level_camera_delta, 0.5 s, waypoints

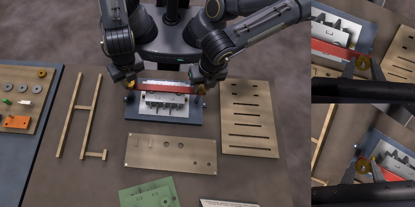R -105 668 381, 0 100 0, 87 0 48, 34. L 155 670 356, 0 100 0, 99 0 17, 34. Base. Camera 801, -1 91 40, 100 2 0

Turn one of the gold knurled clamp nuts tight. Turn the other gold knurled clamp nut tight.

R502500500500499500511 L501500500500500500511 B500500500
